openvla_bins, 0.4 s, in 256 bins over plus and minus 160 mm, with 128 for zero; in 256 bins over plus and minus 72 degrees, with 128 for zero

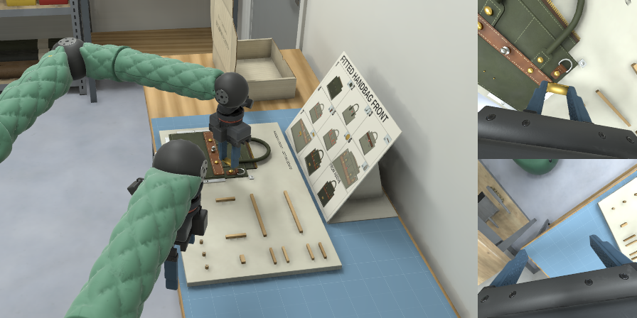R -105 181 1208, -4 81 58, 18 -56 81, 110. L -26 0 1764, -3 81 58, 69 44 -58, 35. Base. Camera 1101, 4 -81 -58

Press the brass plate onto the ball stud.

128 128 128 128 128 128 255 71 102 163 126 156 148 59 128 128 128
